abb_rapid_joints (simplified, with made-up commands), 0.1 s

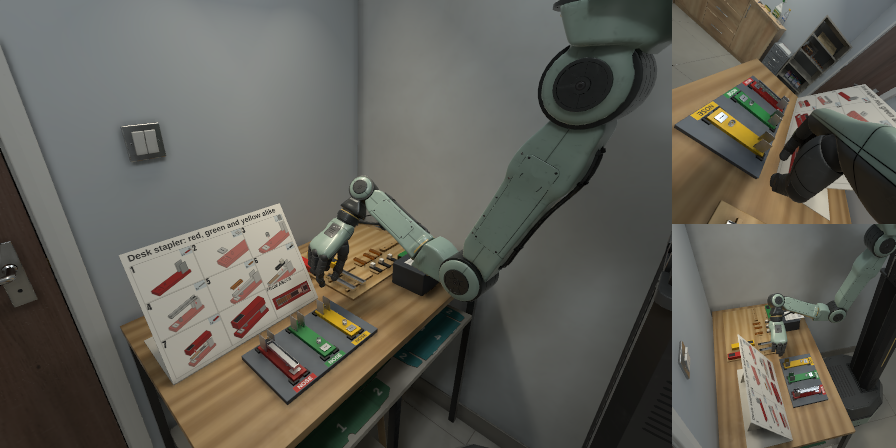R joints 4 15 101 41 -105 -78, 556 100 867, 12 4 -99, 5 100 4, 13, tips 20 34 148, 20 79 150, 8 53 89, -13 49 79. Torso joints 647. Base. Camera -30 630 1383, 66 -63 -41, -70 -71 -2
MoveAbsJ [4.0,14.5,101.3,41.2,-105.1,-78.2], v10, fine, tool0;
g_MoveTo 12.9;
Set_thumb [19.6,33.7,148.4];
Set_index [20.5,78.8,150.4];
Set_middle [7.9,52.6,89.3];
Set_ring [-13.3,48.6,79.4];
Set_torso [646.8];
Set_base [0.0,0.0,0.0];

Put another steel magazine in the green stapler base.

MoveAbsJ [10.1,16.7,97.2,41.3,-106.2,-85.3], v400, fine, tool0;
g_MoveTo 12.8;
Set_thumb [19.8,33.4,148.4];
Set_index [20.3,78.4,150.3];
Set_middle [8.2,52.1,88.9];
Set_ring [-13.2,48.6,79.1];
Set_base [-0.1,0.0,0.0];
